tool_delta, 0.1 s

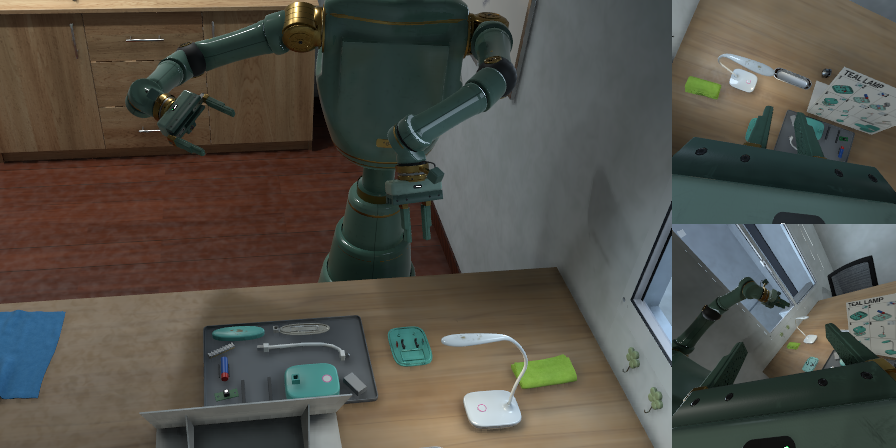R -232 931 1448, 86 7 -51, -49 40 -77, 110. L 220 1022 1215, 13 86 -49, -96 0 -27, 31. Base. Camera 1494, 3 63 77, 100 -5 0

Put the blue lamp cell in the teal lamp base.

R500500500 L500500500500500500500 B500472494
